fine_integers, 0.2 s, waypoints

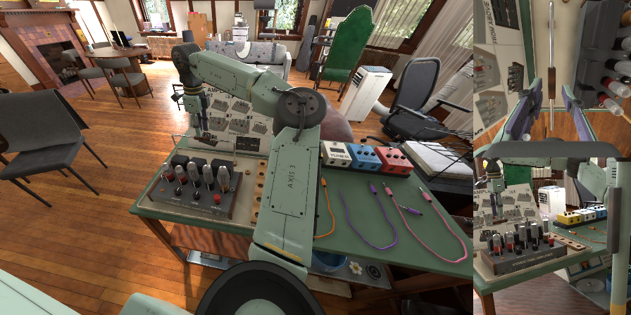R 692 333 183, 0 0 -100, -99 -14 0, 34. Base. Camera 234 26 536, 69 23 -69, 32 -95 0
69247,33289,18329,-23656,20647,78,3422,0,0,0

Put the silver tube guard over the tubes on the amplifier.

69254,33242,16926,-23723,20599,16,3423,-8,11,5
